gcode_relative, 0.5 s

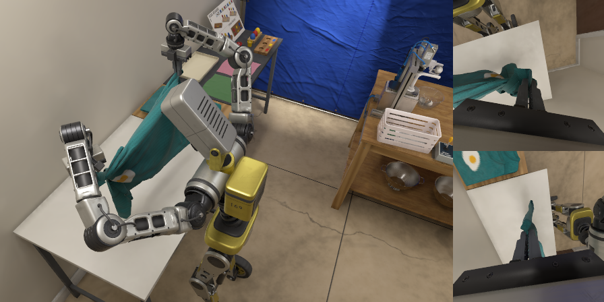R 362 -271 595, 0 0 -100, -100 0 0, 4. L 367 284 510, 0 0 -100, 47 88 0, 4. Base. Camera -274 738 1385, 25 -64 -73, -91 -41 4

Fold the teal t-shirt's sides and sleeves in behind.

T1 G91 G1 X0.1 Y0.5 Z3.9 A0.0 B0.0 C0.0 S0.0
T2 G91 G1 X0.0 Y-0.1 Z3.8 A0.0 B0.0 C0.0 S0.0
